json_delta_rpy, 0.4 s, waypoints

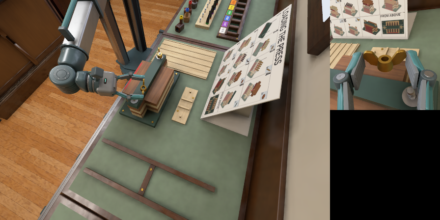R 737 -481 167, 68 69 -25, 63 -73 -26, 56. Base. Camera 1015 -627 580, -34 30 -89, 73 69 -4

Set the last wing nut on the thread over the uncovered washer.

{"arm": {"position": {"x": -13.6, "y": -43.5, "z": -6.0}, "rotation": {"roll": -4.4, "pitch": -17.9, "yaw": 0.3}, "grip": 0.49}}
